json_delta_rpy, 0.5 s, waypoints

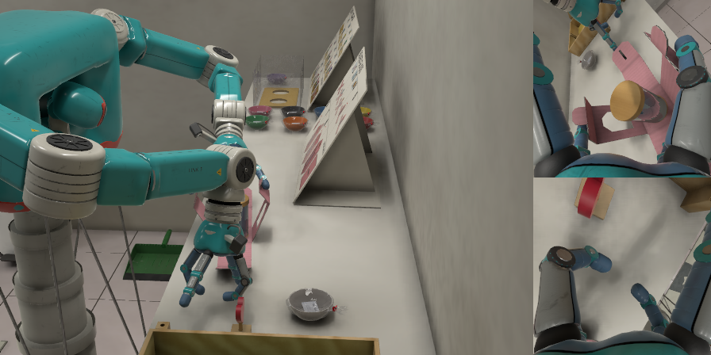R 464 -242 34, -5 -33 -94, -98 18 -1, 34, tips 0 -23 111, 96 0 109, 0 24 111, -96 0 108. L 406 45 102, 25 -88 -41, -97 -25 -5, 126, tips 0 73 123, 96 0 109, 0 -73 123, -95 0 109. Base. Camera 783 -1139 640, -23 89 -39, 97 24 -1

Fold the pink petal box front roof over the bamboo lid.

{"right": {"grip": 0.26, "thumb": {"thumb_x": 0.0, "thumb_y": 0.0, "thumb_z": 0.1}, "index": {"index_x": -0.3, "index_y": 0.0, "index_z": 0.2}, "middle": {"middle_x": 0.0, "middle_y": 0.4, "middle_z": 0.0}, "ring": {"ring_x": 0.4, "ring_y": 0.0, "ring_z": 0.2}}, "left": {"position": {"x": 13.6, "y": 4.0, "z": 1.9}, "rotation": {"roll": -2.6, "pitch": 2.9, "yaw": 0.4}, "thumb": {"thumb_x": 0.0, "thumb_y": -0.1, "thumb_z": 0.1}, "index": {"index_x": -0.1, "index_y": 0.0, "index_z": 0.1}, "middle": {"middle_x": 0.0, "middle_y": 0.5, "middle_z": 0.6}, "ring": {"ring_x": -1.5, "ring_y": 0.0, "ring_z": -0.9}}}
